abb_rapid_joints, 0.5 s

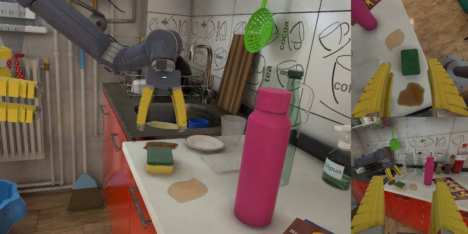R joints 37 51 -50 111 130 -25 133, 589 -120 258, 40 91 -7, 90 -41 -17, 110. L joints 33 42 -33 102 -139 90 -52, 610 241 95, 28 -48 -83, -86 -51 0, 83. Camera 923 -374 337, -39 87 -29, 90 43 8
T_ROB_R: MoveAbsJ [36.9,50.9,-49.6,110.6,130.1,-25.3,132.7], vmax, fine, tool0;
T_ROB_R: g_MoveTo 110.1;
T_ROB_L: MoveAbsJ [33.3,42.0,-33.1,102.1,-138.8,89.9,-51.9], vmax, fine, tool0;
T_ROB_L: g_MoveTo 83.4;

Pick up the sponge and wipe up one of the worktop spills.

T_ROB_L: MoveAbsJ [32.7,40.3,-33.9,100.0,-139.6,87.9,-52.2], vmax, fine, tool0;
T_ROB_L: g_MoveTo 83.0;
